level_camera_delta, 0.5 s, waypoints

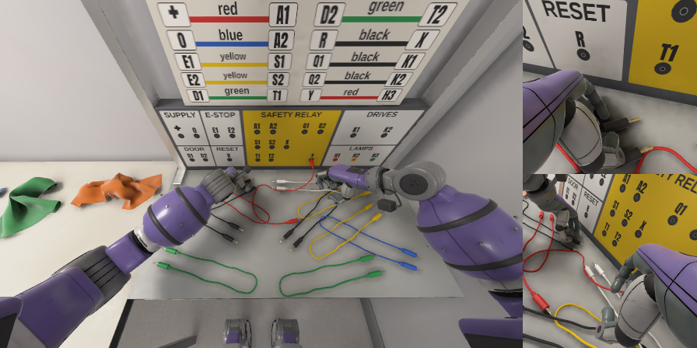R 189 448 275, -25 97 -1, -57 -14 81, 12, tips 18 28 107, 18 66 107, 6 44 74, -10 40 66. L -61 541 376, 48 86 17, 53 -13 -84, 11, tips 18 -28 106, 17 -66 108, 7 -43 74, -10 -40 66. Base. Head 0 52. Camera 1362, 0 79 62, 100 0 0

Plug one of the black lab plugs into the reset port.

R500500500t500500500i500500500m500500499r500500499 L500504500500500501491t500495500i501509500m500500500r500500500
